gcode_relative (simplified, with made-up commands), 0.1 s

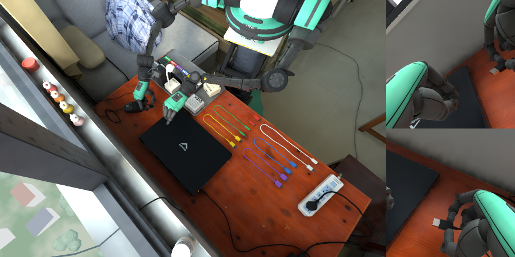R 603 -279 42, 7 36 -93, 97 -23 -2, 3, tips 18 33 107, 23 58 109, 6 44 65, -10 41 57, -21 40 52. L 612 -167 63, 41 -11 -90, -87 24 -43, 0, tips 15 -41 124, 21 -51 126, 4 -50 125, -12 -51 122, -28 -89 109. Base. Camera 917 175 878, -34 -23 -91, -49 87 -3

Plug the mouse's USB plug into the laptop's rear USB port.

T1 G91 G1 X18.3 Y-12.4 Z0.6 A-0.4 B0.5 C-1.3 S0.0
T1 M100 (middle) 0.0 1.0 0.1
T2 G91 G1 X0.0 Y0.0 Z0.0 A0.0 B0.0 C0.0 S0.1
